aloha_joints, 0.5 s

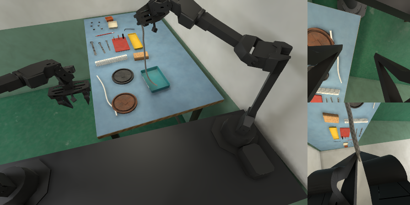R joints 42 10 65 -12 51 16, 505 -121 405, 71 41 -57, -48 87 2, 5. L joints 45 3 102 1 75 47, 313 208 176, -2 -1 -100, -4 100 -1, 66. Camera -136 -18 698, 58 -14 -80, -24 -97 0
[0.790, 0.049, 1.781, 0.024, 1.315, 0.823, 1.00, 0.725, 0.175, 1.137, -0.212, 0.890, 0.280, 0.08]

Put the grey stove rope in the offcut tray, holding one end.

[0.790, 0.049, 1.781, 0.024, 1.315, 0.823, 1.00, 0.528, 0.139, 1.185, 0.013, 0.837, -0.008, 0.01]
